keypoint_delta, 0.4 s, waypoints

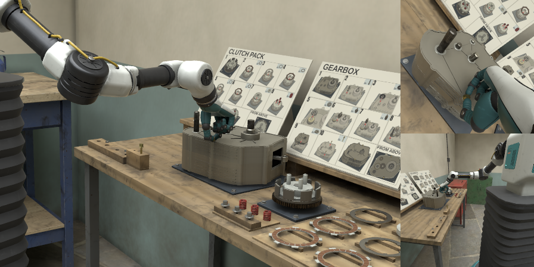R 51 417 1653, 4 100 -3, 57 0 82, 0, tips 16 36 106, 19 58 108, 6 44 67, -9 40 59, -21 40 54. Base. Camera 534, 1 23 97, 100 -3 0

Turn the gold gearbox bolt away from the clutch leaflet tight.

R504501495481499522497499499t503514491i503483489m500500497r499501497l500501498 B500500500
